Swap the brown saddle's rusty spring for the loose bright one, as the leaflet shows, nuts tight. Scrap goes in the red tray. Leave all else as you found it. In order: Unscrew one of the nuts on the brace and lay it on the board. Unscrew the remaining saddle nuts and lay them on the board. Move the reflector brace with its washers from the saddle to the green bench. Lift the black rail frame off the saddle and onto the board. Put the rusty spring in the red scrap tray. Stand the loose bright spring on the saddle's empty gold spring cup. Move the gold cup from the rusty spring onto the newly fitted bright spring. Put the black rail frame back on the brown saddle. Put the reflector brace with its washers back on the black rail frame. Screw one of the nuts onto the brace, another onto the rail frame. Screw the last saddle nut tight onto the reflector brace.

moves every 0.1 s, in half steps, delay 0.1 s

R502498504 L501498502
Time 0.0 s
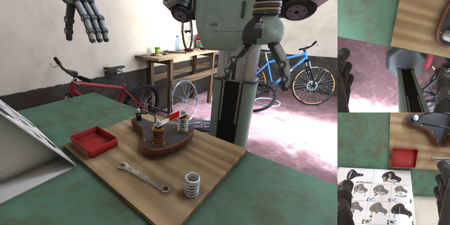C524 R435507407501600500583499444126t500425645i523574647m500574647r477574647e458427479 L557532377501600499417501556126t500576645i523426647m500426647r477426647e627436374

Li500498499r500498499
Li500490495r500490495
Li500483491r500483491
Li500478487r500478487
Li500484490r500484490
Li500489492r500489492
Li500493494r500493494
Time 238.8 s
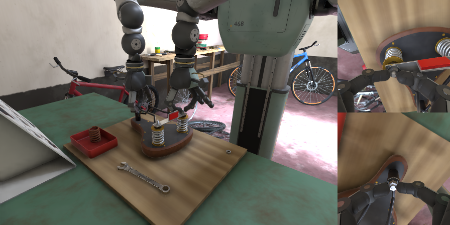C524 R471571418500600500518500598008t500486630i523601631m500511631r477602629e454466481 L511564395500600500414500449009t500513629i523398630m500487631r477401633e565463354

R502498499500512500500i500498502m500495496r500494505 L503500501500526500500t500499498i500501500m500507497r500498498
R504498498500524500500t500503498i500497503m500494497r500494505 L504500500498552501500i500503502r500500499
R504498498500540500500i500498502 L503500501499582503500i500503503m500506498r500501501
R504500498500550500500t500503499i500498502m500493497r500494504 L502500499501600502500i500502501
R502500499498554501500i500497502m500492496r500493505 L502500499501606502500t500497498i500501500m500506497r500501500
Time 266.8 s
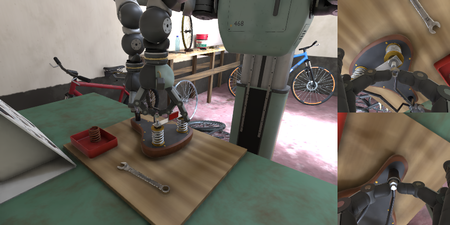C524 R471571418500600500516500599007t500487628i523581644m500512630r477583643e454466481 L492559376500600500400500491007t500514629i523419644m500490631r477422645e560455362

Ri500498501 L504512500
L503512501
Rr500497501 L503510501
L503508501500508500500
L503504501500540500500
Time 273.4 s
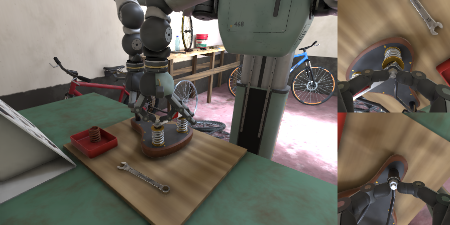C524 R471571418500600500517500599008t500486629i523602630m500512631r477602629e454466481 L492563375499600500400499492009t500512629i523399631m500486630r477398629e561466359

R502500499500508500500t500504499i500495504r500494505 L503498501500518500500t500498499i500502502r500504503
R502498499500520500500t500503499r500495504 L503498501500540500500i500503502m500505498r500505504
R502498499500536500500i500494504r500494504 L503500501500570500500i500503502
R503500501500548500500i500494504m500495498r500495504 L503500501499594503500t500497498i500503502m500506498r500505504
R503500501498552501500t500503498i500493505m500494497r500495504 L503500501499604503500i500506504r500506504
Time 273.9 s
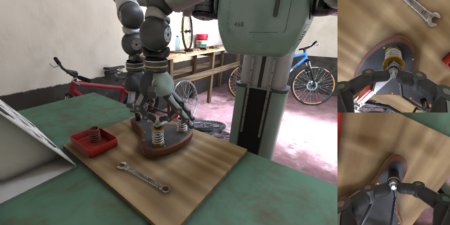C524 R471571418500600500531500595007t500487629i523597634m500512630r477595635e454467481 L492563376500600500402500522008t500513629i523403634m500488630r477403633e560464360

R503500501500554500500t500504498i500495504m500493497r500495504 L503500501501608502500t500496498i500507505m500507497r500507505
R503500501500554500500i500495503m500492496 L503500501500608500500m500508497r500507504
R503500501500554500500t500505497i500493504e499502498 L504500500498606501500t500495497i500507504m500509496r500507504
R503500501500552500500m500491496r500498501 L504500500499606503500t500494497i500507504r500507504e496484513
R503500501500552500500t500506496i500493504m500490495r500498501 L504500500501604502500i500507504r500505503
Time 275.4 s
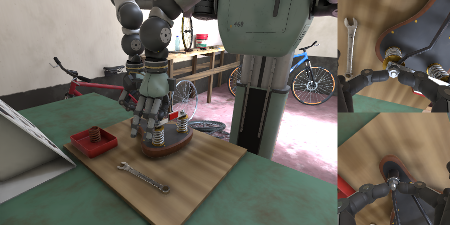C524 R471572418500600500594500534013t500484629i523585642m500514630r477587641e453470482 L492563376500600500544500590013t500516629i523414641m500485630r477415641e559450368

Ri500514491r500512491 Li500487491r500487491
Ri500512492r500509493 Li500489492r500490493
R503498501500486500500i500508494r500507494 L502500499500470500500i500493494r500493495
R503498501500464500500t500502501i500504496m500500501r500505496 L502500499500426500500t500498500i500495495r500494496
R503498501500450500500t500504501m500497501e502488495 L503500501500398500500t500496501i500497497m500503501
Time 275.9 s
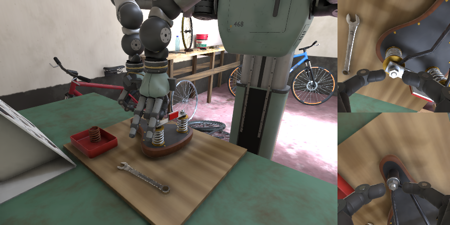C524 R471572418500600500591500542022t500479628i523601631m500519630r477600631e453470482 L492563376500600500528500596022t500521628i523400631m500481630r477400631e559451368

R502498499501446502500t500502500m500499500r500501499 L503498501500390500500t500498500i500498499m500502500r500499499
R502498499499446503500t500503499i500501499m500495498r500498502 L504498500502388499500t500497499i500502502m500505498r500502502
R503498501500446500500t500501500i500504497m500497500r500499500 L502498499502388499500t500498500i500500501m500502500r500499499
R503498501500446500500t500501499m500497499 L500498500500390500500t500499499m500502499
R503498501500446500500t500503498i500501499m500495498r500498502 L503498501499388498500t500497499i500501500m500505498r500501500
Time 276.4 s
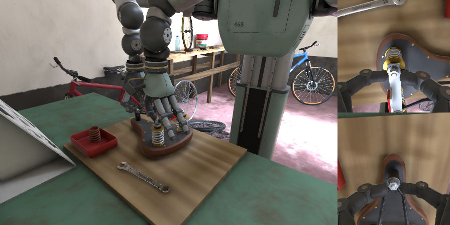C524 R471572418500600500560500580015t500483629i523600632m500515630r477601630e453468481 L492563375499600500433499574015t500517629i523400631m500485630r477400631e560460362

R503498501500446500500t500502500i500502498m500498500r500502498 L504498500501388497500t500498501i500498498m500502501r500498498
R503498501501448502500t500504501m500496501 L503500501502390499500t500496501m500503501
R502498499501458502500m500497502 L503500501500414500500m500498502e499512498
R502498499500478500500t500504501m500496501 L503500501500458500500t500496500
R503498501500490500500t500504500m500501500 L502498504500486500500t500496500
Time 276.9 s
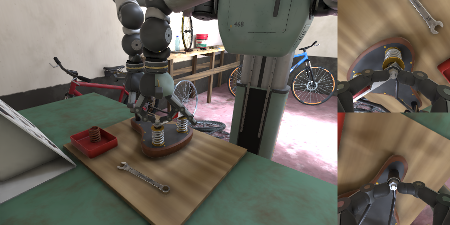C524 R471571418500600500519500598009t500486629i523602629m500512631r477599632e454467481 L492563375499600500400499493010t500514629i523398629m500486630r477400632e561467359

Rt500500499m500499499 Lt500496500m500499500
R503500501500506500500t500502498i500498501m500495497r500502498 L504498500500512500500t500500499m500503499
R503500501500516500500i500495505m500493497r500500499 L504500500500530500500t500499498i500504503m500506497r500499499
R503500501500528500500i500494505r500499501 L504500500500558500500i500506505r500501501
R503500501500542500500i500495504m500494498r500499501e500500496 L504498500498586501500t500498498i500506505m500505498r500502502
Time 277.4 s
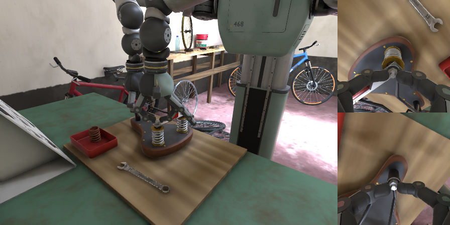C524 R471571418500600500524500597008t500487629i523600631m500512630r477597634e453467481 L492563376500600500400500505008t500512629i523399630m500486630r477401632e560466359

R503500501500552500500i500494504m500495498 L504498500499604503500i500505504r500502502
R502500499500554500500t500503498i500495504 L504500500499608503500i500505504
R502500499500554500500 L504500500499608503500t500497498i500506504m500505498r500502502
R502500499498554501500 L504500500500608500500t500496498i500507504m500505498r500502502
R503500501498554501500 L504500500500608500500t500495498i500507504m500506497r500503502e494482519
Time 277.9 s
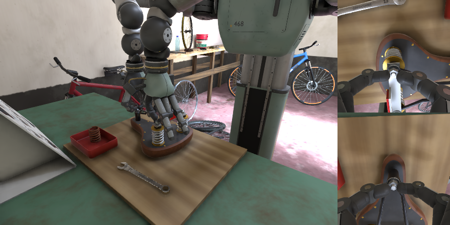C524 R471571418500600500566500575008t500486629i523593637m500512630r477597634e453468481 L492563376499600500447500585008t500513628i523407637m500487630r477404635e560458362

R503500501500554500500 L504500498499608503500i500506504m500507497r500503502
R502500499500550500500e500502496 L504500498499600503500t500494497m500508496r500503502
R502500499500544500500i500500499r500499501 L504500498498590501500i500504503
R503498501500532500500t500501499i500500499m500498499 L504500498500566500500t500497498i500501500m500504498
R503498501500518500500t500499500i500501500m500499500r500501500 L504500498500532500500t500501500i500498498m500499500r500497498
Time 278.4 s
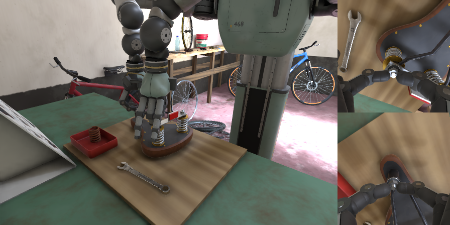C524 R471571418500600500592500539008t500486629i523592638m500511630r477597635e453469481 L492563376500600500536500593008t500513628i523415642m500488630r477411640e559451368

R503500501500492500500i500501500m500501500 L502500499500482500500i500497498
R502500499500464500500i500500501m500501500 L502500499500428500500t500499500m500500501
R502500499500450500500i500499501 L503500501500398500500t500501500m500499500
R502498499500446500500t500499500m500501500 L502500499500390500500m500499500
R503498501500446500500t500498500m500503500e502490495 L502500499500388500500t500502500m500498500
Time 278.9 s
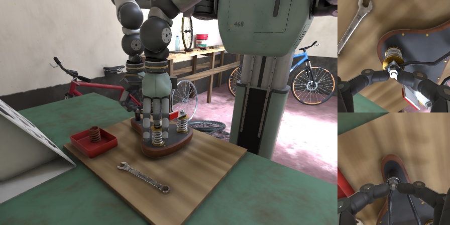C524 R471572418500600500581500559009t500486629i523593637m500512630r477596635e453469482 L492563376500600500490500599010t500514628i523412640m500487630r477409638e559454366

R503498501501446502500 L502498499502388499500
R503498501501446502500 L502498499502390499500m500499500
R503498501500446500500t500501500i500507494r500504496 L503498501500390500500i500491494m500500501r500495496
R503498501500446500500t500504500i500510491m500496500r500506494 L503498501500392500500t500496501i500485489m500503501r500489491
R503498501500446500500t500505500 L504498503502390499500t500495501m500504501r500489491
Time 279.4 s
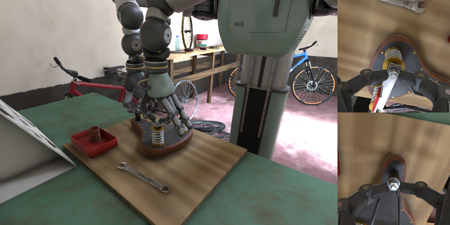C524 R471572418500600500542500591013t500484629i523594636m500515630r477597634e453467481 L492563375499600500409499541013t500515628i523409638m500485630r477408638e560463360

R504498498500458500500m500495500 L504498503501416497500m500505500
R503498501500478500500t500499500m500495500 L503498501499458498500t500500499m500502499
R503500501500490500500t500500499i500505496m500497498r500504496 L503500501500486500500t500499498i500501501m500506496r500499499e496494506
R503500501t500502498i500502498m500495497r500502498 Lt500498498i500505504r500503502
R502500499501504502500i500500499r500501499 L503500501500512500500t500497498i500506505m500506497r500504504
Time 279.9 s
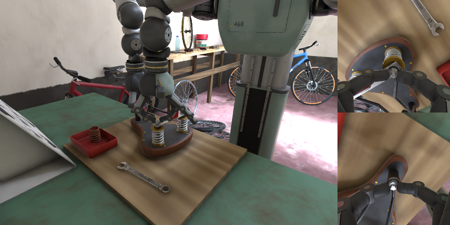C524 R471571418500600500516500599008t500486629i523599633m500511630r477598633e453467481 L492563375500600500400500491009t500513629i523398630m500487631r477398630e560467359

R502500499501516502500t500504499i500498501r500500499e501494493 L503500501500530500500i500506505m500506497r500506504
R502498499500530500500i500499501r500501500 L503500501498558501500t500496498i500506505m500507497r500506505
R502498499500544500500t500503499m500495498r500501499 L503500501499586503500i500506505m500508496r500506505
R503500501500552500500 L503500501499602503500t500495498i500507505m500509496r500507505
R503500501498552501500t500503498i500501499m500494497r500499501 L503500501498606501500
